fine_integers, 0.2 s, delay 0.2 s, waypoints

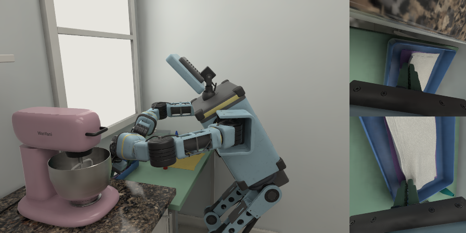R 568 -3 34, 40 -15 -91, 85 -31 42, 4. L 634 174 35, 40 -15 -91, 85 -31 42, 2. Base. Camera 292 1292 609, 1 -97 -24, -100 0 -3
56777,-332,3438,22602,15851,3468,405,63434,17389,3509,22655,15786,3460,220,0,0,0

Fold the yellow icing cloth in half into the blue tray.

56364,-172,3611,22696,15923,3382,1674,63039,17522,3664,22738,15851,3432,1720,-62,-5,4
